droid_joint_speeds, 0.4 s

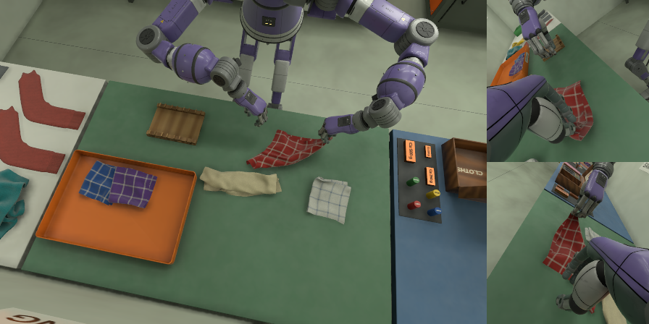R joints 94 37 -72 116 74 -64 -1, 436 13 111, 0 0 -100, 27 96 0, 26, tips 15 26 124, 21 68 125, 4 67 125, -13 68 122. L joints 99 71 -77 95 118 -71 -73, 458 290 103, 0 1 -100, -3 100 1, 0, tips 15 -42 123, 21 -55 125, 4 -53 124, -13 -49 122. Torso joints 401. Base. Camera 972 54 971, -38 -5 -93, -18 98 2

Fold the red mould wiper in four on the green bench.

[-0.12, -0.54, -0.16, -0.36, -0.33, 0.10, 0.08, 0.73, 0.000, 0.000, 0.000, 0.000, 0.000, 0.000, 0.000, 0.000, 0.000, 0.000, 0.000, 0.000, 0.00, 0.00, 0.00, 0.00, 0.00, 0.00, 0.00, 1.00, 0.000, 0.000, 0.000, 0.000, 0.000, 0.000, 0.000, 0.000, 0.000, 0.000, 0.000, 0.000, 0.000, 0.000, 0.000, 0.000]
